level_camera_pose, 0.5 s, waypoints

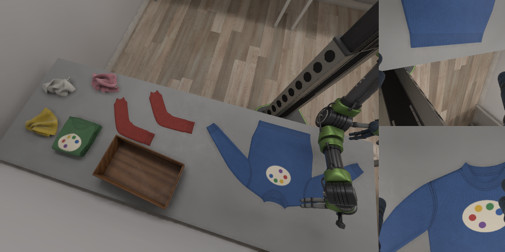R 585 850 -78, 1 98 -20, -96 7 28, 126, tips 0 -75 146, 12 74 147, -12 74 147. L 795 834 277, -53 83 16, -80 -56 23, 126, tips 0 75 145, 12 -74 147, -12 -74 147. Base. Camera 1835, 1 94 34, 100 -1 0
R646712230501598480404507528126t500500500i500500500m500500500 L699709319447583516420444523126t500500500i500500500m500500500 B500500500

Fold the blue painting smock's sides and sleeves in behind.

R646712231501598479404507528126 L699708320447583516420444523126 B529517511
